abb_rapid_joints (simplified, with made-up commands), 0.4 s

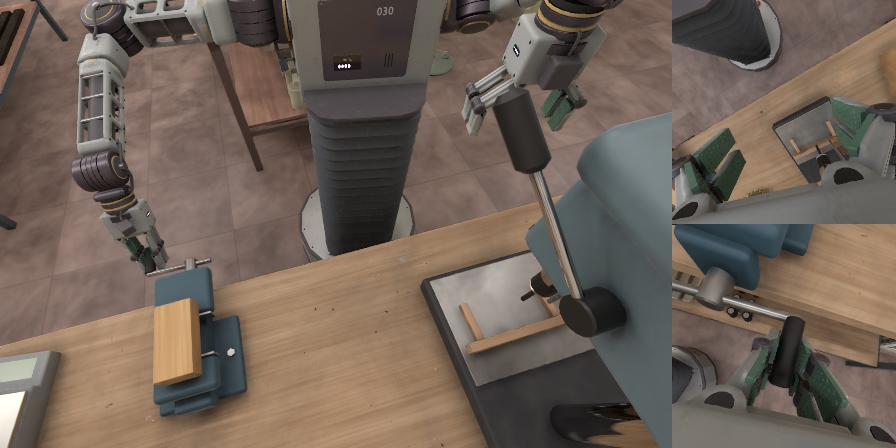R joints 102 100 -114 110 -94 49 -3, 517 -536 966, 49 13 -86, 23 -97 -1, 21. L joints 139 47 -111 105 125 -98 55, 472 186 1296, 0 0 -100, 0 100 0, 112. Torso joints 391. Camera 848 -85 1655, -51 -1 -86, 4 100 -4
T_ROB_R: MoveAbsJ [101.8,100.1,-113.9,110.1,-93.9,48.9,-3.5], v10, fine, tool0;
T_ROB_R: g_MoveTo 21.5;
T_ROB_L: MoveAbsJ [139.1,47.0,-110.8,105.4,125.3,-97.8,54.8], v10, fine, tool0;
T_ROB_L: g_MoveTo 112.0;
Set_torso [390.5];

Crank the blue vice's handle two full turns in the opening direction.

T_ROB_R: MoveAbsJ [101.4,99.7,-114.1,110.0,-94.7,48.8,-2.7], v20, fine, tool0;
T_ROB_R: g_MoveTo 11.8;
T_ROB_L: MoveAbsJ [139.1,46.9,-110.8,105.4,125.4,-97.8,54.8], v10, fine, tool0;
